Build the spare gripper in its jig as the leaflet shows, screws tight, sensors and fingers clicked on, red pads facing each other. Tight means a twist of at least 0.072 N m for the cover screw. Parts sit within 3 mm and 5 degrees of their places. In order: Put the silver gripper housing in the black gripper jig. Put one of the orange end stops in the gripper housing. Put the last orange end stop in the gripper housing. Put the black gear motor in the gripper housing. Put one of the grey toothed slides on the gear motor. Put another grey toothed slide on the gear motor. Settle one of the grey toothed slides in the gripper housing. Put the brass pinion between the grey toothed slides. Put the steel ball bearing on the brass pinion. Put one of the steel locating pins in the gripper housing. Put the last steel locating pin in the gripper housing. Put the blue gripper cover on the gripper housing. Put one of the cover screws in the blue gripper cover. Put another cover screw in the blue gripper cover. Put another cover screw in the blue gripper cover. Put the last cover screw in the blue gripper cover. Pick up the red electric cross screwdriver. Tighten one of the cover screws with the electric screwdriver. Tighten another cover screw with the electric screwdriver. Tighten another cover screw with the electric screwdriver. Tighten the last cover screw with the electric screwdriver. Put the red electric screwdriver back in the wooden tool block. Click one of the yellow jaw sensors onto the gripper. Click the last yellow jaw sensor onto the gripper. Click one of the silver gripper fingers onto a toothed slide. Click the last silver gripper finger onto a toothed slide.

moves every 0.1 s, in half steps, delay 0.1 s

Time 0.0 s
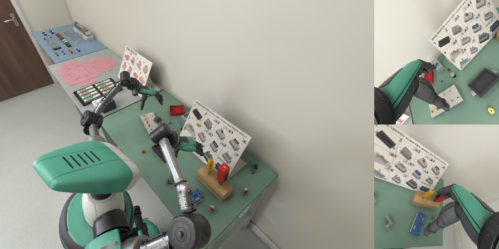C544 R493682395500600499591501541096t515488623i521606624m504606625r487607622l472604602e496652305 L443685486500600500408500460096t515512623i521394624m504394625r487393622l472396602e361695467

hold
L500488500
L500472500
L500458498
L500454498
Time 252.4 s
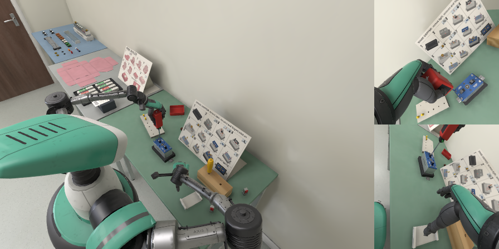C544 R482725391500600500498500600096t515488623i521606624m504606625r487607622l472604602e531643305 L453696470500600497412499452035t520479624i520428626m505430625r487437621l472434609e348648443

L502486502502470500500t489460483i500527491r501506498
L502490500500472500500
L500492498500474500500i500525492
L500494498502476500500
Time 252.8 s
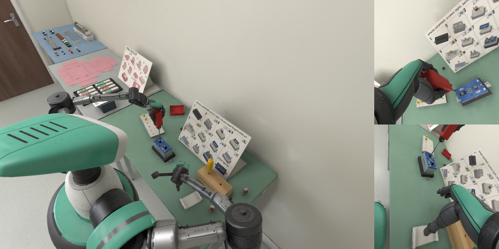C544 R482725392500600500498500600096t515488623i521606624m504606625r487607622l472604602e531643305 L453696470500600498427499432035t511479624i522429626m506428626r487436622l472434609e350649444

L500494498502478500500
L500496498500480500500t500461485i497522493m499515496r500504499
L500496498500482502500
L498496498500488502500t506461486m499516495
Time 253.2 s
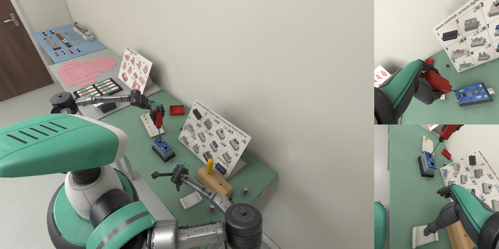C544 R482725392500600500498500600096t515488623i521606624m504606625r487607622l472604602e531643305 L454696471501600498438500421035t505478623i524430626m506427626r487437621l472434609e352650445

hold
L498496498500498502500t510461486r501504499
Lt511461486i498522493
Lt512461486
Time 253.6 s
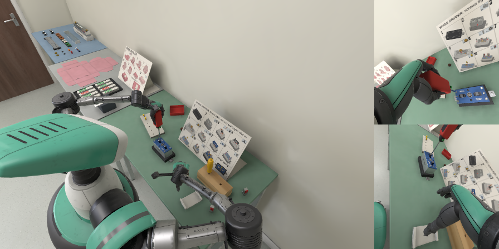C544 R482725391500600500498500600096t515488623i521606624m504606625r487607622l472604602e531643305 L454696471501600499444500417035t504478623i522431625m506427626r486436622l472434609e353651446

L498498498500496500500t512460485i498522492
L500496498500490500500
L500494500500484500500t511460485r501501500
L500494500500482500500
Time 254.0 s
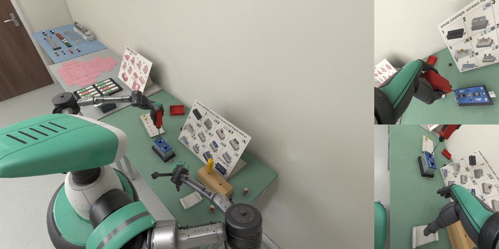C544 R482725391500600500498500600096t515488623i521606624m504606625r487607622l472604602e531643305 L454695470501600499448500415035t509479624i522430626m506427626r487438621l472434609e354651446

L500494500500482500500t511459485i498523492m499516495r500499500
L500492500500482500500
L500492500500480502500
L500494500500480502500t508459484i499525491r500499500
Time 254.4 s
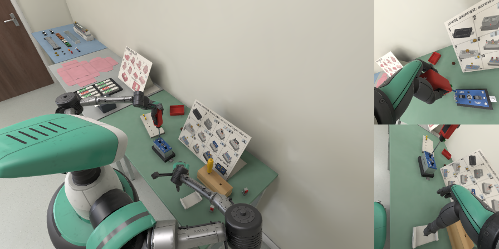C544 R482725391500600500498500600096t515488623i521606624m504606625r487607622l472604602e531643305 L453694471501600499460500408036t513479624i521429626m505428626r487438621l472434609e357653448

L500496500500486500500
L500496498
hold
hold
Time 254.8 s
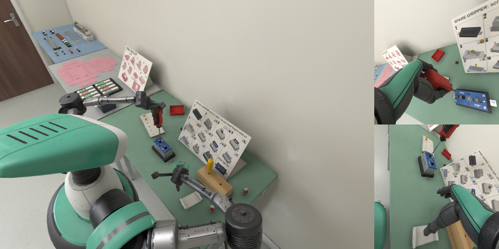C544 R482725391500600500498500600096t515488623i521606624m504606625r487607622l472604602e531643305 L453694471501600499468499405035t516479624i521428626m505428626r487439621l472434609e359653448

hold
L498486498500504500500
L496478496500512500500
L492482492500524500500
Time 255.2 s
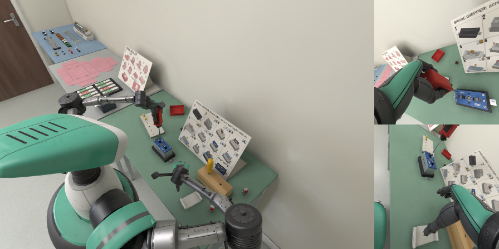C544 R482725391500600500498500600096t515488623i521606624m504606625r487607622l472604602e531643305 L453693471501600499466499406035t516479624i521428626m505429626r487438621l472434609e358653448

L488490490500534500500
L484494488498542500500
L484494486498548500500
L484494488500550498500i499526491r501500500
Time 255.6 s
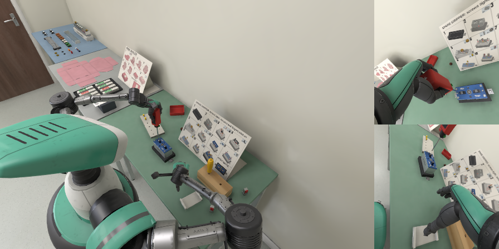C544 R482725391500600500498500600096t515488623i521606624m504606625r487607622l472604602e531643305 L450691468500600498438499422035t516479624i521428626m505429626r487438621l472434609e349648444

L484496488500548498500
L484496488498544500500
L486496488498538500500
L490496492498532498500
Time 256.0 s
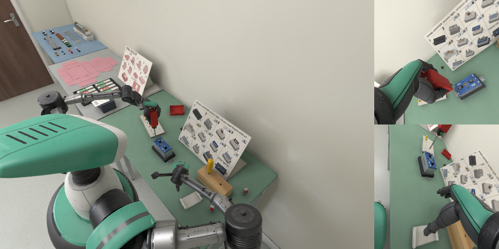C544 R482725391500600500498500600096t515488623i521606624m504606625r487607622l472604602e531643305 L447690465500600498416499446035t516479624i522429626m505429626r488439621l472434609e342644439

L492498494500526500500
L494504494500518500500
L496512496500510500500
hold
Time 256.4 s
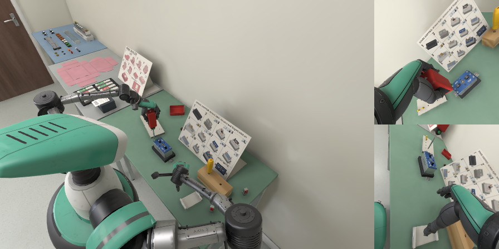C544 R482725391500600500498500600096t515488623i521606624m504606625r487607622l472604602e531643305 L446692464500600497409499459035t516479624i522429626m505429626r488439621l472434609e341643437

hold
hold
L500502500
L502506500500502500500
L502506500
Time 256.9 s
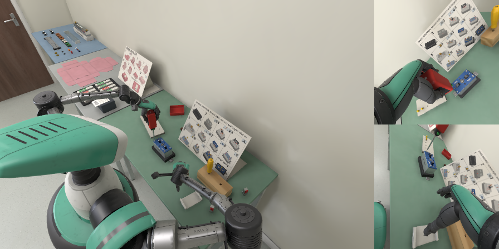C544 R482725391500600500498500600096t515488623i521606624m504606625r487607622l472604602e531643305 L446693465500600497409499459035t516479624i522429626m505429626r488439621l472434609e341643437

hold
hold
L500498498
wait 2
L500498500
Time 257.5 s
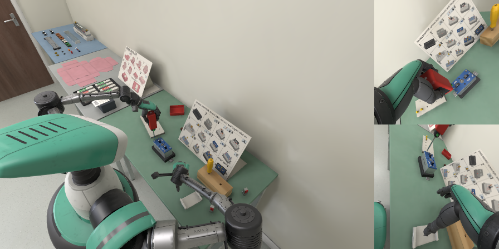C544 R482725391500600500498500600096t515488623i521606624m504606625r487607622l472604602e531643305 L446694464500600497408499460035t516479624i522429626m505429626r488439621l472434609e341643438

L500502500
L500508500
L500512498
L498512498
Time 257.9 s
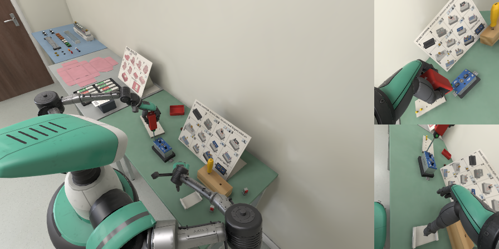C544 R482725391500600500498500600096t515488623i521606624m504606625r487607622l472604602e531643305 L446695465500600497408499460035t516479624i522429626m505429626r488439621l472434609e341643438

L498514498
L498514500
hold
hold
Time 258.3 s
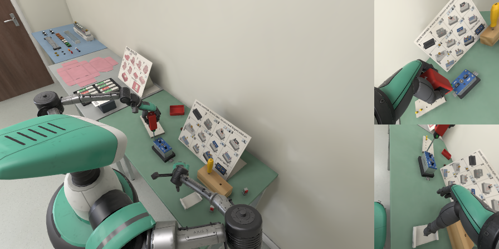C544 R482725391500600500498500600096t515488623i521606624m504606625r487607622l472604602e531643305 L446695464501600498408500460035t517479624i522428626m505429626r488439621l472434609e341643438

L498514500
L498514500
hold
Lt503460484m499515494
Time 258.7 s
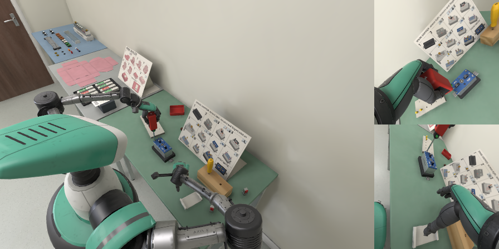C544 R482725391500600500498500600096t515488623i521606624m504606625r487607622l472604602e531643305 L446696464501600498409500460035t517479624i522428626m505429626r488439621l472434609e341643438

L498514500
hold
L498514500
hold
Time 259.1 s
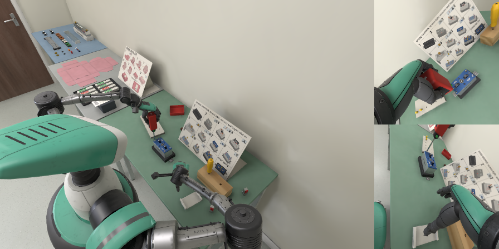C544 R482725391500600500498500600096t515488623i521606624m504606625r487607622l472604602e531643305 L446696464501600498409500460035t517479624i521428626m504429625r488439620l472434609e341643438

hold
hold
L498514500
hold
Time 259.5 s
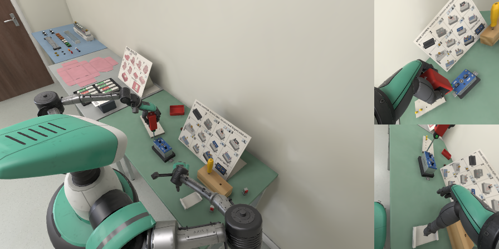C544 R482725391500600500498500600096t515488623i521606624m504606625r487607622l472604602e531643305 L446696464501600498409500460035t517479624i521428626m504429625r488439620l472434609e341643438

L498514500
hold
hold
hold
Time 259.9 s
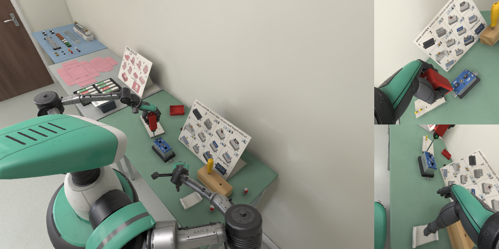C544 R482725391500600500498500600096t515488623i521606624m504606625r487607622l472604602e531643305 L446696464501600498409500460035t517479624i521428626m504429625r488439620l472434609e341643438

L496514500
hold
L498514500t502460485m500514495r500499501
hold
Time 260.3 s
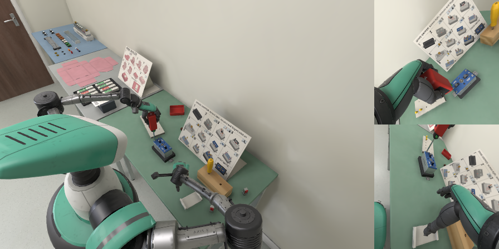C544 R482725391500600500498500600096t515488623i521606624m504606625r487607622l472604602e531643305 L446696464501600498409500459035t518479624i521428626m504429625r488440620l472434609e341643438

Lt500460484i499527490r500496502
Lt496460484i500528490r500491503
L500514500
Lt486459484m501507498r500500499
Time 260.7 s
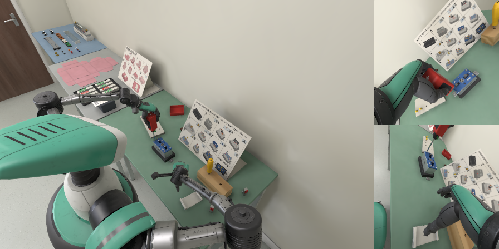C544 R482725391500600500498500600096t515488623i521606624m504606625r487607622l472604602e531643305 L446696465501600498409500458032t529480624i520429625m504435623r488435622l472434609e341643437

L502514498t483459484m501505499r500506498
Lt482458484r500508497
hold
Lt481458484i500526492m501506498r500499500
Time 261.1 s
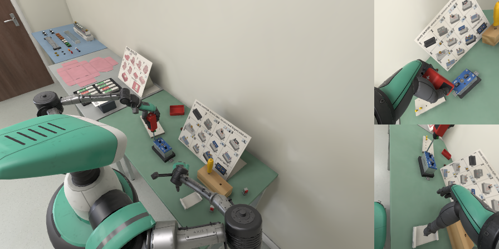C544 R482725391500600500498500600096t515488623i521606624m504606625r487607622l472604602e531643305 L446696465501600498410500457033t529480624i520429625m504435624r488440620l472434609e341643437

hold
Lt481458483i501527491
Lr500501500
hold
L500516498i500526492
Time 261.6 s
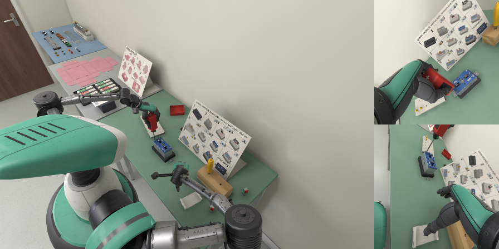C544 R482725391500600500498500600096t515488623i521606624m504606625r487607622l472604602e531643305 L446696465501600498410500457033t528479624i521428625m505434624r488439621l472434609e341643437

Lt481458483i500525492r500499500
Li500526492r500498501
Li500527491
Lr500501500
Lr500500499
L500514500498504502500
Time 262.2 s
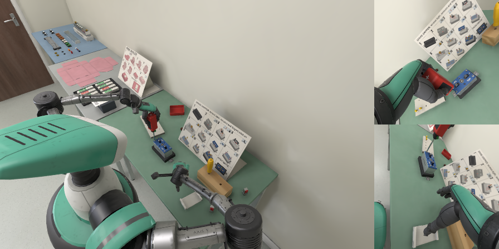C544 R482725391500600500498500600096t515488623i521606624m504606625r487607622l472604602e531643305 L446696464501600498410500457033t527479624i519428625m504433624r488439621l472434609e341643437

L500510500498490502500
L500504502500476502500i502528491r500502500
L500498502500470502500
L500494502500468500500
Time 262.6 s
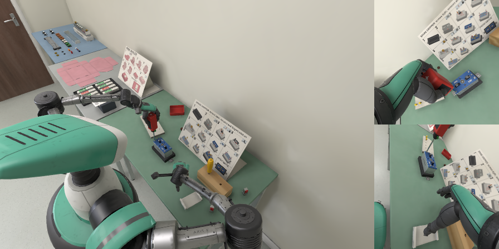C544 R482725391500600500498500600096t515488623i521606624m504606625r487607622l472604602e531643305 L446696464501600497417499445034t522479624i521428625m505431625r488439621l472434609e341643438

L500488502500466500500t487459483i500527491m501511496r500500501
L498486502500466500500
L500486500502468500500i498525492r500501500
L500490500502472500500t493460483r500499500
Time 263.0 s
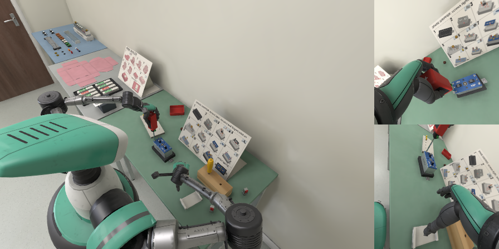C544 R483725392500600500498500600096t515488623i521606624m504606625r487607622l472604602e531643305 L446696465501600497437499422035t511478624i524428626m506427626r487437622l472434609e344645440

L500492498500474500500
L498494498500474500500t499462485m499516495r501501499
L498494498500476500500t502462486i498523493r501505498
L498494498500478502500t505462486r501508497
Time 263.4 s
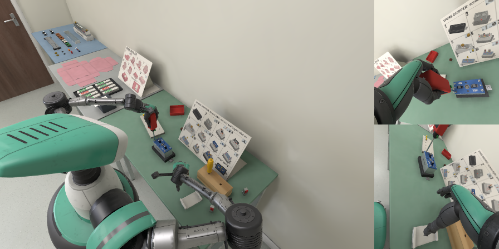C544 R483725392500600500498500600096t515488623i521606624m504606625r487607622l472604602e531643305 L446696465502600498455499411034t503478623i523431625m506426626r487434622l472434609e347647442

L498496498500480502500t508462486
L498500496500484502500t512462486i497520493
L500500498500490502500t515461486
L500500498
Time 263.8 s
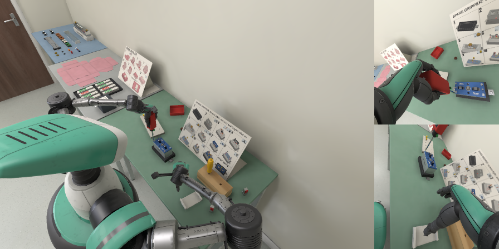C544 R482725391500600500498500600096t515488623i521606624m504606625r487607622l472604602e531643305 L446696465502600498466499406034t503479623i523431625m507427626r487436621l472434609e350649444

Lt515460486
hold
Lt512459485i498523492r501502499
L500496500500494500500t510459484r501500500
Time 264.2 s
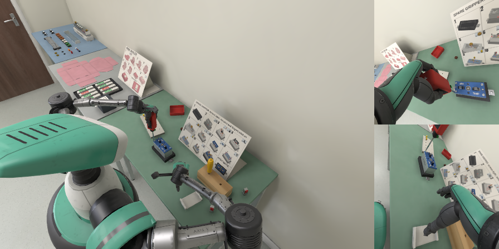C544 R482725391500600500498500600096t515488623i521606624m504606625r487607622l472604602e531643305 L446696465502600498466499406035t510479624i523430626m506428626r487439620l472434609e350649444

L500494500500486500500
L500494500500482500500
L500494500500480500500t509459484r500501500
L500494500500480500500
